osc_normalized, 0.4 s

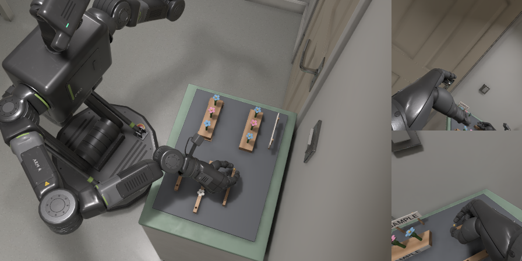R 642 8 57, 29 71 -64, 93 -38 0, 5, tips 15 32 124, 16 60 125, 6 43 73, -10 40 65, -21 39 59. L 286 396 291, 69 -72 -9, -72 -67 -21, 96, tips 15 12 123, 21 -106 124, 4 -106 125, -13 -107 122, -28 -104 102. Base. Camera 745 -391 1240, -21 35 -92, 85 53 1

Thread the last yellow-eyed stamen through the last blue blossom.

[0.000, 0.000, 0.000, 0.000, 0.000, 0.000, 1.00, 0.000, 0.036, 0.003, 0.003, -0.022, 0.008, 0.003, 0.000, 0.001, 0.000, 0.000, -0.007, 0.000, 0.000, 0.000, 0.000, 0.000, 0.000, 0.000, 0.000, 0.000, -1.00, 0.000, 0.000, 0.000, 0.000, 0.000, 0.000, 0.000, 0.000, 0.000, 0.000, 0.000, 0.000, 0.000, 0.000, 0.000, 0.000, 0.000, 0.000]
